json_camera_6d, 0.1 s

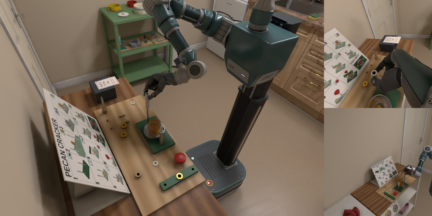R -58 -55 834, -61 79 7, -63 -54 55, 6, tips 16 31 124, 16 60 125, 7 44 65, -10 41 57, -21 42 52. Base. Camera 746, 2 -71 -70
{"arm": {"position": [-0.058, -0.055, 0.834], "rotation": [-0.474, -0.294, -0.830, -0.633, -0.541, 0.553], "gripper": 0.006, "thumb": [0.016, 0.031, 0.124], "index": [0.016, 0.060, 0.125], "middle": [0.007, 0.044, 0.065], "ring": [-0.010, 0.041, 0.057], "little": [-0.021, 0.042, 0.052]}, "base": [0.000, 0.000, 0.000]}

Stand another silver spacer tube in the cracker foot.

{"arm": {"position": [-0.058, -0.044, 0.846], "rotation": [-0.474, -0.294, -0.830, -0.634, -0.541, 0.553], "gripper": 0.000, "thumb": [0.016, 0.038, 0.122], "index": [0.016, 0.054, 0.123], "middle": [0.007, 0.044, 0.065], "ring": [-0.010, 0.041, 0.058], "little": [-0.021, 0.042, 0.052]}, "base": [0.000, 0.000, 0.000]}
